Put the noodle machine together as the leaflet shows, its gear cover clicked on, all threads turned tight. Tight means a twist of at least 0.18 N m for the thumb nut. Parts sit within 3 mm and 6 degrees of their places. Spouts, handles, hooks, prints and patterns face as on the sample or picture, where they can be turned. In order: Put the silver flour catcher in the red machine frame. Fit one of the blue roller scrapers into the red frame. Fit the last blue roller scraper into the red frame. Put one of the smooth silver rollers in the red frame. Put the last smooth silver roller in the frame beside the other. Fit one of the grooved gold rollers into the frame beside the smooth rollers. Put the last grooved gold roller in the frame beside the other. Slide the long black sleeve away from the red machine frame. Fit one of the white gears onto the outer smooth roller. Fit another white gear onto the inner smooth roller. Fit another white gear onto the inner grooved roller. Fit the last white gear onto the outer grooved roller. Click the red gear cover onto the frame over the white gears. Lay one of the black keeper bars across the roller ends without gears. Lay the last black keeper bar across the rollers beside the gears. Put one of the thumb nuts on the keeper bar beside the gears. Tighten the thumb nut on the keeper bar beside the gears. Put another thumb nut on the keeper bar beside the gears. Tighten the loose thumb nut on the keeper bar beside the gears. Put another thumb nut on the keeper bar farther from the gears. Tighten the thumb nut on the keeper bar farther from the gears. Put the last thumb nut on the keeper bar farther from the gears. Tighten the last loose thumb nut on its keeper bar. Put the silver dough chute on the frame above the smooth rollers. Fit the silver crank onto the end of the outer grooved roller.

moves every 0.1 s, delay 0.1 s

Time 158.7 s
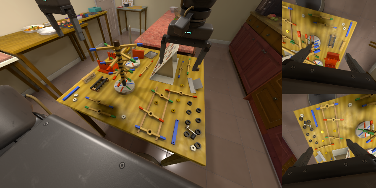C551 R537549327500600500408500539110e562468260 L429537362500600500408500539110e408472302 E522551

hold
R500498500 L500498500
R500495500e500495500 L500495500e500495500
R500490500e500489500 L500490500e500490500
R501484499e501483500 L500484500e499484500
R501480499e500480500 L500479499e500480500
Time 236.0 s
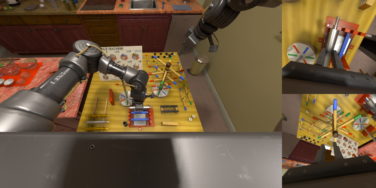C560 R559581364482592535429512431026e622511308 L501659314500600500502500400023e449563332 E500560

L499500500500500502500
L499502499499500505500
L500504499499500506500
L500505499
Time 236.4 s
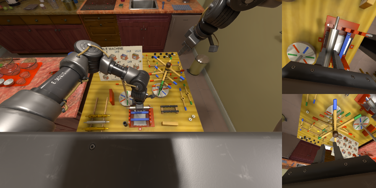C560 R559581364482592535429512431026e623511308 L501659314497600500502500400023e453563332 E500560

L500505500
R499499500 L500504500
L501503500500500499500
L502503499501500497500
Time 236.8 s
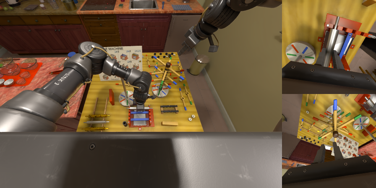C560 R559581364482592535429512431026e622511308 L501661314495600499502500400023e454564331 E500560

L501504500501500495500
L501504500500500495500
L500505500
L500505500
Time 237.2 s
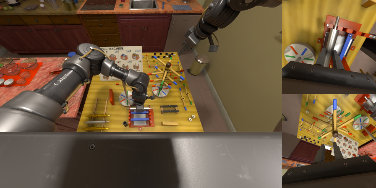C560 R559581364482592535429512431026e623511308 L501663314500600500502500400023e450566332 E500560

L499506500
L500506500
L500506499
L500506499
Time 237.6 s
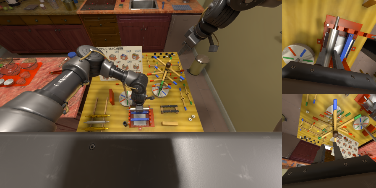C560 R559581364482592535429512431026e622511308 L501666314500600500502500400023e450568331 E500560

L500506500
L500506500
L500506500
L500505499
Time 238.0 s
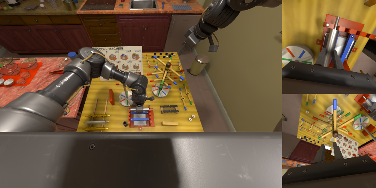C560 R559581364482592535429512431026e622511308 L501668314500600500502500400023e450570331 E500560

hold
hold
L500499500
hold
